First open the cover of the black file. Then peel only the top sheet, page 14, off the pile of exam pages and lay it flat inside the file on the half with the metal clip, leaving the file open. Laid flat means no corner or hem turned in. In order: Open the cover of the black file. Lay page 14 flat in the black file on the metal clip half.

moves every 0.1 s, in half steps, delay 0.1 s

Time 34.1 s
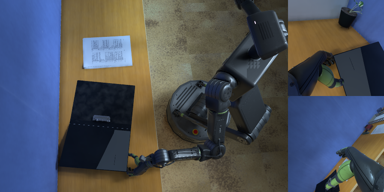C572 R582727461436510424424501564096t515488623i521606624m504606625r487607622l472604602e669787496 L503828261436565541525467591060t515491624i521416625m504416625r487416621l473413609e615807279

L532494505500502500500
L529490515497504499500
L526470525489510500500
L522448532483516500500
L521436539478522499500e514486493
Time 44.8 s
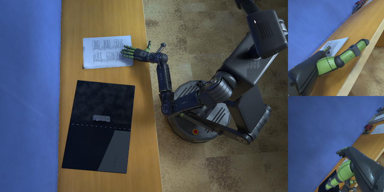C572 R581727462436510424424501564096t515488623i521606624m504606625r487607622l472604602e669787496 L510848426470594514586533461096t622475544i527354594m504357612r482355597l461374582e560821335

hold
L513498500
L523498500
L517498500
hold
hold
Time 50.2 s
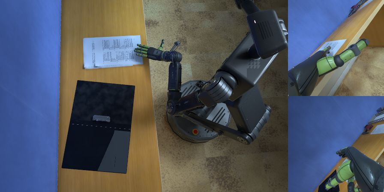C572 R581727462436510424424501564096t515488623i521606624m504606625r487607622l472604602e669787496 L529846428470595513586533461096t622474544i527354594m504357612r482355597l461374582e567826336

L502514499
L506504498
L516502498
L530500502
L537500503
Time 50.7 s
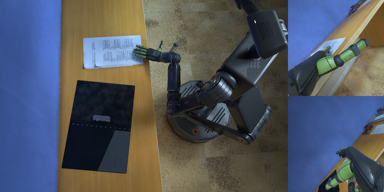C572 R581727462436510424424501564096t515488623i521606624m504606625r487607622l472604602e669787496 L531849428470594514586533460096t622474544i527354594m504355610r482355597l461374582e569827336

L539500503
L539500501
L539498501
L537498501
L533498503
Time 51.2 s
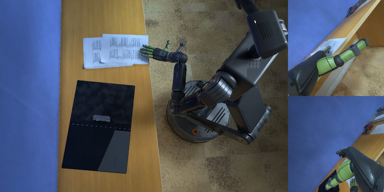C572 R582727462436510424424501564096t515488623i521606624m504606625r487607622l472604602e669787496 L542849429470594514586533460096t622474544i527354594m504355610r482355597l461374582e574829337

L520490501
L506478500
L506460500e490496514
L513450500e490496521
L515446501e494498525
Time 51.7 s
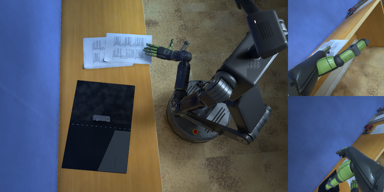C572 R581727462436510424424501564096t515488623i521606624m504606625r487607622l472604602e669787496 L547843430470595514586533460096t622474544i527354594m504357612r482355597l461374582e574829341

L513446501
L508466499
hold
hold
hold
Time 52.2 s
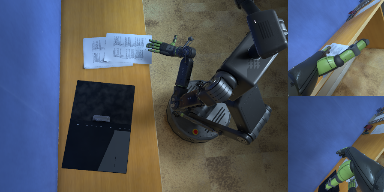C572 R582727462436510424424501564096t515488623i521606624m504606625r487607622l472604602e668787496 L549835430471595513586532460096t622474544i527354594m504357612r482355597l461374582e574829344

hold
Li501500500
Lt496508514i498504506m500507505r500502502
Lt481522542i494516517m499544514r501521516l502508509
Lt457531559i491529523m500586493r504572519l508538523
Lt429528557i491528520m502582461r507597484l515574507
Lt415515536i494523512m503546451r506572454l515573470
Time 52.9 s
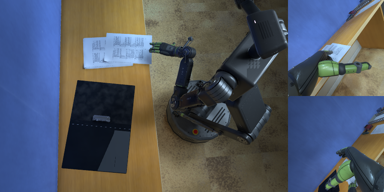C572 R582727462436510424424501564096t515488623i521606624m504606625r487607622l472604602e668787496 L549835430471595513586532460079t577508608i517383619m504444605r487432613l473419604e574829344

Li498511505r503528453l506542456
Ll506510474
Lt490500500m500500497l503500493
L501498497501498502500t496490501i500505501l501499496
L502502499503494514500t498483501i500512501
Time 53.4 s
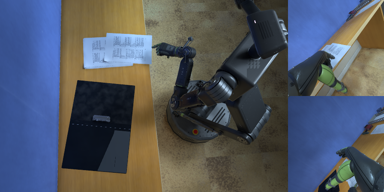C572 R582727462436510424424501564096t515488623i521606624m504606625r487607622l472604602e668787496 L549835430470594513586533461069t515511623i515397625m506456575r490460567l478461562e574829344

L504504499507488525500t500486501i500512501
L504504500508486529500i500509499
L504504500507486530500i500510499
L503506501507486531500t500498498i500511500
L501506502507488531500t499491499i499513500
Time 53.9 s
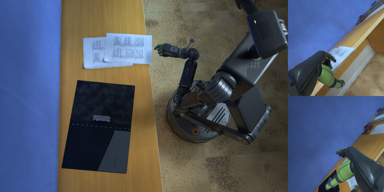C572 R582727462436510424424501564096t515488623i521606624m504606625r487607622l472604602e668787496 L549836431444582514578557474044t516496625i515417625m506456574r490460566l478461559e579831345

L501506502507488530500t499489500i499512500e506500511
L499506503507486530500t500488500i500512500
L498506505507486531500t500490500i500505500
L498508505507486531500t500491500i500504500
L496508506507486530500t500501500i500504500
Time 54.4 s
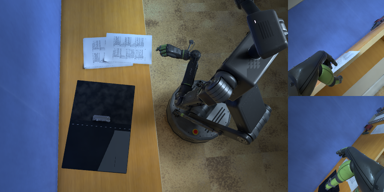C572 R582727462436510424424501564096t515488623i521606624m504606625r487607622l472604602e669787496 L547837432421561510560579487021t515479624i515430626m506456574r490460566l478461559e581831349

L494508507508488529500t501492498i502514497m500500498r500500498l501500499
L489508510507488530500t500496500i500501500m501500500r500500499l501500500
L483508513506488528500m500500501
L480508514505492519500t500497500i499500500m500500501
L476506511503496509500t500499500i500498500r500500501
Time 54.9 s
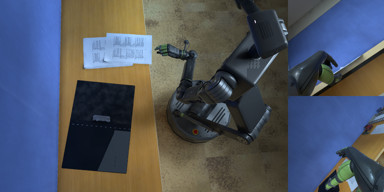C572 R582727462436510424424501565096t515488623i521606624m504606625r487607622l472604602e669787496 L543839435408539503539592498013t515474624i515435625m506456574r490460566l479461559e583830359

L472502504i500498500
L472500500
L473500495
L475502496
L484500497
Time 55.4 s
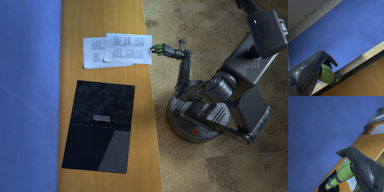C572 R582727462436510424424501564096t515488623i521606624m504606625r487607622l472604602e668787496 L536840436407538503538593499014t515474624i515433625m506456574r490460566l479461559e580829359

L495498498
hold
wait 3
L500498496
hold
hold
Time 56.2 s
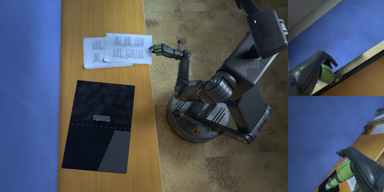C572 R582727462436510424424501564096t515488623i521606624m504606625r487607622l472604602e669787496 L535840436407538503538593499014t515474624i515433625m506456574r490460566l479461559e580829359

L499498498
hold
Lt500496500i500504500
hold
Lt500496500i500504500
Lt500496500i500504500
Li500504500
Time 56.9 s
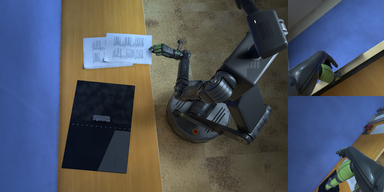C572 R582727462436510424424501564096t515488623i521606624m504606625r487607622l472604602e669787496 L535840436407538503538593499006t515469624i516438625m506456574r490460566l479461559e580829359

Lt499497500i500505500
Lt500496500i501505500
Li501505500
Lt500496500i500505500
Lt500496500i500505500
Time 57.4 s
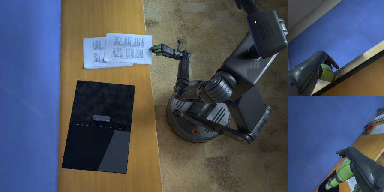C572 R582727462436510424424501564096t515488623i521606624m504606625r487607622l472604602e669787496 L535840436407538503538593499000t515463624i516445626m506456574r490460566l479461559e580829359

Lt500496500
Lt500496500i501506498
Lt500495500
Lt500494500
Lt500493499
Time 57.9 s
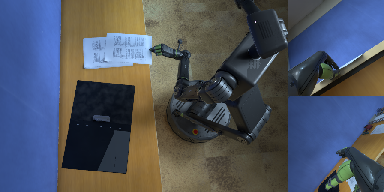C572 R582727462436510424424501564096t515488623i521606624m504606625r487607622l472604602e669787496 L535840436407538503538593499000t515460625i517448625m506456574r490460566l479461559e580829359

Lt500494499i500500501
Lt501492497i501506498m500500499r500500499
Lt501486495i502513496m500500497r500500497l500500497
Lt502482493i503517493
Lm500500497r500500497
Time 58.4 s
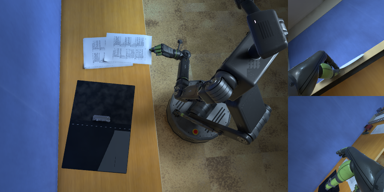C572 R582727462436510424424501564096t515488623i521606624m504606625r487607622l472604602e669787496 L535840436407538503538593499000t515459625i517449626m506456572r490460564l479461557e580829359

Lm500500497r500500497l501499498
L499496498m500500497r500500497l501499498
Lm500500497r500500497l500499498
Lm500500497r500500497l500500498
Lm500500497l500500498
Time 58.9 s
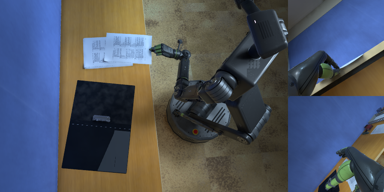C572 R582727462436510424424501564096t515488623i521606624m504606625r487607622l472604602e669787496 L535840436407538503538593499000t515458625i518448626m506456567r490460560l479459554e580829359

Lm500500497r500499498l500499498
Lm500500497r500499498l500499498
L501496497m500499498
L499492498r500499499
L494474496
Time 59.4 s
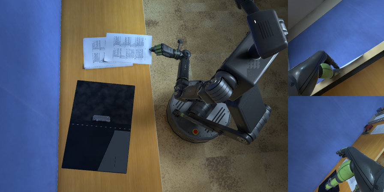C572 R582727462436510424424501564096t515488623i521606624m504606625r487607622l472604602e669787496 L535839436407538503538593499000t515458625i518448626m506455563r490459557l478459551e580829359

L487450494r500498499e474494493
L478428493499500498500
L472412489500500496500
L469404486
L466402483499502498500
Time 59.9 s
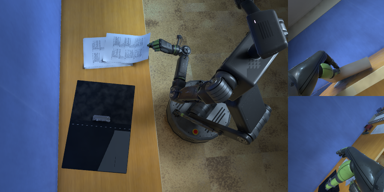C572 R581727462436510424424501564096t515488623i521606624m504606625r487607622l472604602e668787496 L529819434408540503540592499000t515458625i518448626m506455563r490457556l478459551e571826355

L462404478499502498500e455478487
L459406475501500497500e453476489
L457410469501500497500e457476488
L453414466501502497500
L449418459500502496500
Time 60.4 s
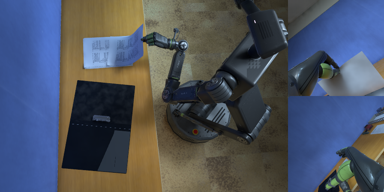C572 R582727462436510424424501564096t515488623i521606624m504606625r487607622l472604602e669787496 L517794427410543505543590498000t515458625i518448626m506455563r490457556l478459551e559820351

L444426452
L437432444499500498500e456468461
L430440438500502496500e454464451
L428446433500502496500e460466442
L430450430500502496500e467466438
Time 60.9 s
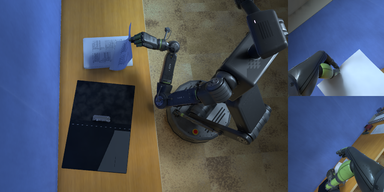C572 R581727462436510424424501564096t515488623i521606624m504606625r487607622l472604602e669787496 L499777412412547506547588496000t515458625i518448626m506455563r490457556l478459551e548812340

L429452428e471462434
L428458426501500497500e477460432
L428464424500500496500
L429466424499502496500
L429470422499502498500
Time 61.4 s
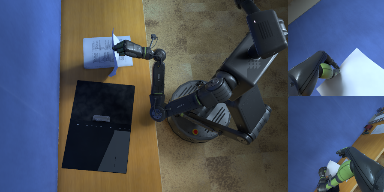C572 R581727462436510424424501564096t515488623i521606624m504606625r487607622l472604602e669787496 L479766392414550507550587496000t515458625i518448626m506455563r490457556l478459551e542801320

L428474420501500497500e497454427
L428476420501500497500
L430480419499502496500
L430484419
L430484419501500497500
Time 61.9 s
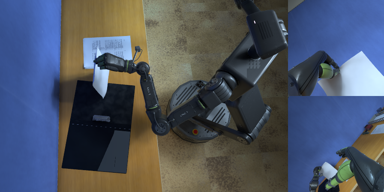C572 R581727462436510424424501564096t515488623i521606624m504606625r487607622l472604602e669787496 L458761370415553508552585495000t515458625i518448626m506455563r490457556l478459551e543789302

L432488420501500497500e509456454
L438490425
L449494436499500498500
L463496452
L482496475
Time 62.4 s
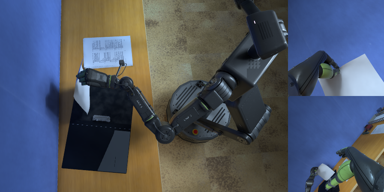C572 R581727462436510424424501564096t515488623i521606624m504606625r487607622l472604602e669787496 L442759351417555508554584495000t515458625i518448626m506455563r490457556l478459551e545780293

hold
hold
hold
L502496499
hold
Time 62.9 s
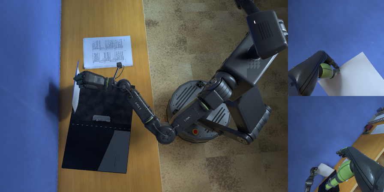C572 R581727462436510424424501564096t515488623i521606624m504606625r487607622l472604602e669787496 L441759350417555508554584495000t515458625i518448626m506455563r490457556l478459551e545780293

hold
hold
hold
hold
hold
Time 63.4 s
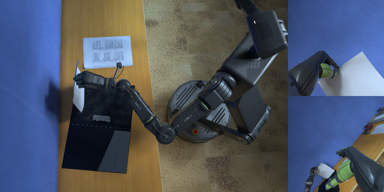C572 R581727462436510424424501564096t515488623i521606624m504606625r487607622l472604602e669787496 L441759350417555508554584495000t515458625i518448626m506455563r490457556l478459551e545780293

hold
hold
hold
hold
hold
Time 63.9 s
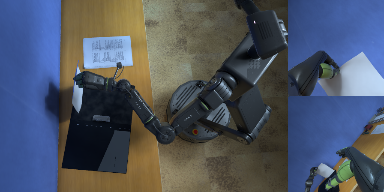C572 R581727462436510424424501564096t515488623i521606624m504606625r487607622l472604602e669787496 L441759350417555508554584495000t515458625i518448626m506455563r490457556l478459551e545780293

hold
hold
hold
hold
hold
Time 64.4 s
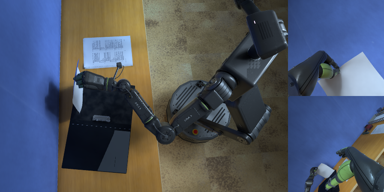C572 R581727462436510424424501564096t515488623i521606624m504606625r487607622l472604602e669787496 L441759350417555508554584495000t515458625i518448626m506455563r490457556l478459551e545780293

hold
hold
L511520500
L519544499499502498500
L527560499
L535566498501500497500
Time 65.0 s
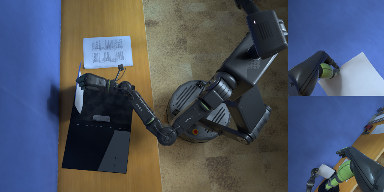C572 R581727462436510424424501564096t515488623i521606624m504606625r487607622l472604602e669787496 L444768350417555509555583494000t515458625i518448626m506455563r490457556l478459551e548783290

L544570497e535532481
L550566497
L558562496499500498500
L563558496
L563554496499500498500
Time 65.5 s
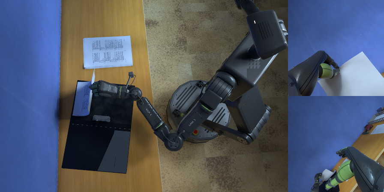C572 R581727462436510424424501564096t515488623i521606624m504606625r487607622l472604602e669787496 L458787349418557509556582494000t515458625i518448626m506455563r490457556l478459551e560794285

L563554496e553536487
L563554496499500498500
L560552495499498496500
L558554496
L557554498499500498500
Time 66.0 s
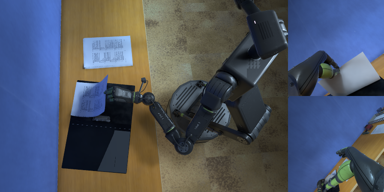C572 R581727462436510424424501564096t515488623i521606624m504606625r487607622l472604602e669787496 L475802347419558508558581494000t515458625i518448626m506455563r490457556l478459551e576805283

L554554497e561530499
L552554496e560526501
L550554497
L546554498
L544552499
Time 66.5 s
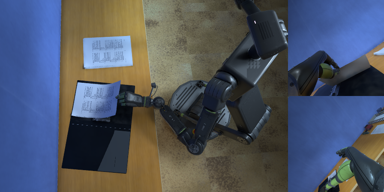C572 R581727462436510424424501564096t515488623i521606624m504606625r487607622l472604602e669787496 L489818346419559508558581494000t515458625i518448626m506455563r490457556l478459551e594813284

L540552498e556520514
L533550498
L527544499
L523540498
L518538498
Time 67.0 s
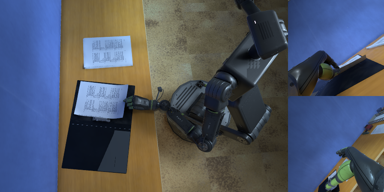C572 R582727462436510424424501564096t515488623i521606624m504606625r487607622l472604602e669787496 L498831346419559507558581494000t515458625i518448626m506455563r490457556l478459551e607818289

L509522501
L503508501
hold
L500498500
hold
L503498501500496500500
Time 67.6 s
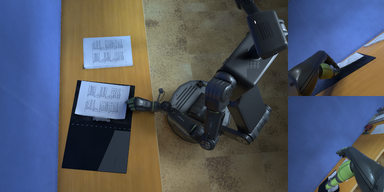C572 R582727462436510424424501564096t515488623i521606624m504606625r487607622l472604602e669787496 L499834346419559508559581494000t515458625i518448626m506455563r490457556l478459551e610819291

L506498504500494500500
hold
L502498499500498500500
hold
hold
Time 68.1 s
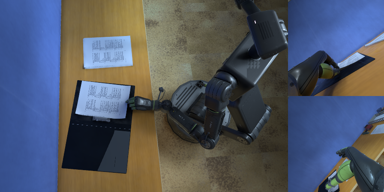C572 R582727462436510424424501564096t515488623i521606624m504606625r487607622l472604602e669787496 L500834346419559505559581496000t515458625i518448626m506455563r490457556l478459551e610820292

hold
hold
L501500502
L499500503
hold
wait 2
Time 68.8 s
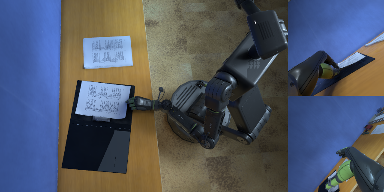C572 R582727462436510424424501564096t515488623i521606624m504606625r487607622l472604602e669787496 L499834346419559505559581496000t515458625i518448626m506455563r490457556l478459551e610820292

L503498501500494500500
L503498503500490500500e498508511
Le496506508
L501498502500498500500
L500500500
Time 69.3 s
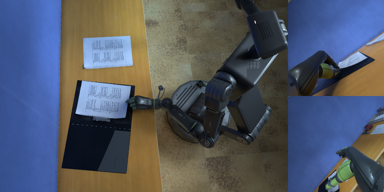C572 R582727462436510424424501564096t515488623i521606624m504606625r487607622l472604602e668787496 L500834346419559501559581499000t515458625i518448626m506455563r490457556l478459551e610822294

hold
hold
L500498500i502516494
Lt501490496i501510496m500500502r500501502l500500501
Lt500502499i498499499m500501507r500501504l501502505
Lt500509500i497489501m500501507r499501506
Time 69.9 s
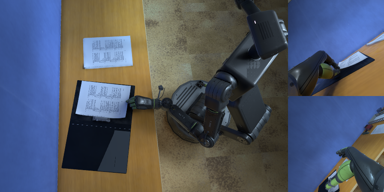C572 R582727462436510424424501564096t515488623i521606624m504606625r487607622l472604602e668787496 L500834346419559501559581499000t514460625i518450625m506456566r490458558l478459553e610822294

L500498500t501509499i497484501m500500506r500501504l500502506
Lt502508499i497482500m500500505r500500502
Lt501503500i499493499r500500502l500500502
Lt500501500i500501499r500500502l501500501
Lr500500502
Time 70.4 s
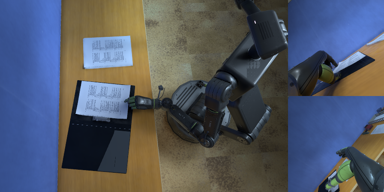C572 R582727462436510424424501564096t515488623i521606624m504606625r487607622l472604602e668787496 L500834346419559501559581499008t515469624i515435626m506456574r490459564l479461559e610822294

Lt499500500i500503499r500500502
L502498499
L515498499i500501500r500501501
L529498498
L535498498
L535494498
